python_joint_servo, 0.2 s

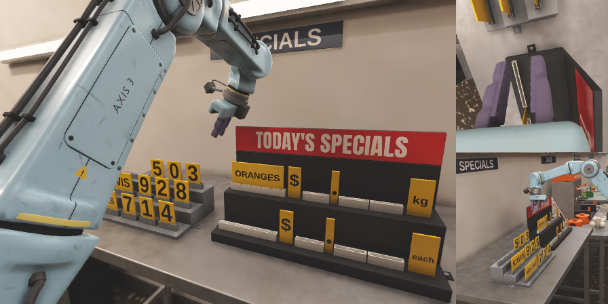R joints 0 32 0 73 2 92 56, 632 92 262, 0 47 -88, 100 0 -1, 22. Torso joints 496. Base. Camera 30 -233 357, 87 44 -22, 44 -90 -3
arm.servo_j([-0.005, 0.566, -0.004, 1.269, 0.028, 1.600, 0.976])
arm.gripper.move(0.022)
torso.move(0.496)
base.move(0.000, 0.000, 0.000)

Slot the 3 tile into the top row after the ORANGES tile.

arm.servo_j([-0.102, 0.581, -0.011, 1.272, 0.054, 1.515, 1.080])
